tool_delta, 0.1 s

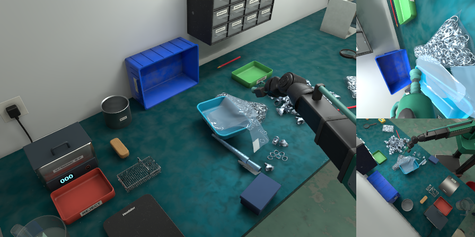R 263 653 855, -40 61 69, 41 79 -46, 40. Camera 798, -2 68 73, 100 4 0

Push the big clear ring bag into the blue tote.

R527532482496500489500
